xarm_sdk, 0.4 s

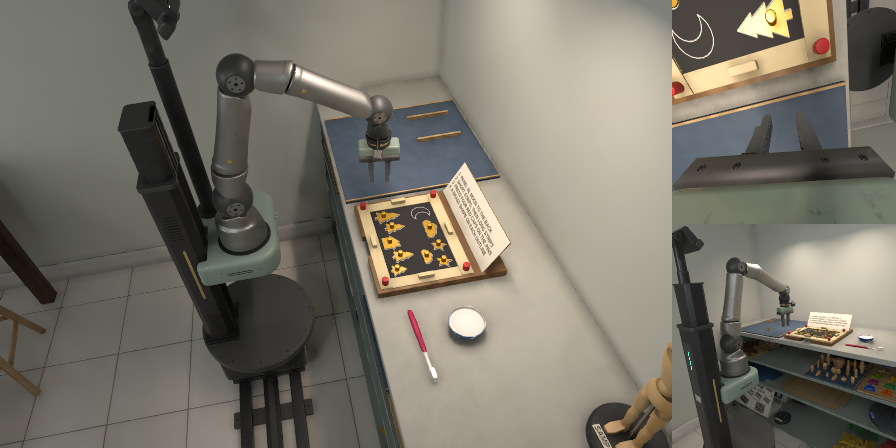R 467 -29 69, 0 0 -100, -99 17 0, 32. Base. Camera 232 -1123 1010, 6 70 -71, 98 -16 -8
arm.set_servo_cartesian([467.2, -28.7, 69.1, 180.0, 0.1, -99.7])
arm.set_gripper_position(247)
base.move(0.0, 0.0, 0.0)

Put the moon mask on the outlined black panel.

arm.set_servo_cartesian([469.9, 69.1, 69.4, 179.9, 0.3, -102.6])
base.move(0.0, -0.1, 0.0)
